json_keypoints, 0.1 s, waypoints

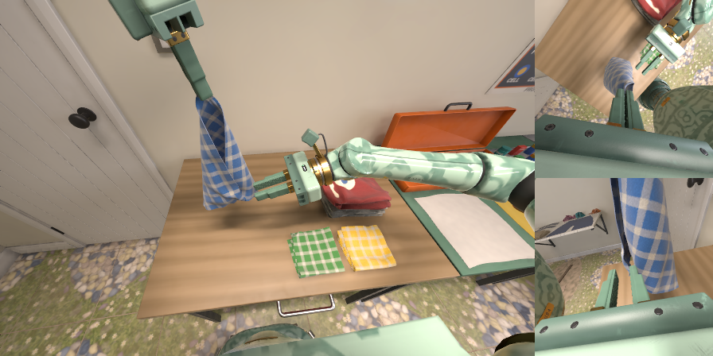R 401 -29 1032, -2 95 -30, 100 2 -1, 19. L 448 49 1236, 3 -22 -98, -89 -44 7, 2. Base. Head -8 48. Camera 154 -11 1347, 66 -9 -74, -14 -99 0
{"right": {"points": [403.2, -143.3, 1068.0, 381.1, -29.3, 1031.8, 420.4, -28.6, 1031.4]}, "left": {"points": [444.9, 75.0, 1352.6, 438.6, 44.1, 1236.3, 458.2, 53.7, 1234.7]}, "base": [0.0, 0.0, 0.000], "head": [-0.139, 0.837]}

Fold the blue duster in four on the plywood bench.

{"right": {"points": [403.6, -133.0, 1072.3, 382.2, -19.3, 1034.9, 421.5, -18.8, 1034.6]}, "left": {"points": [444.8, 75.5, 1353.6, 439.3, 44.9, 1237.2, 457.2, 53.7, 1235.8]}, "head": [-0.150, 0.846]}
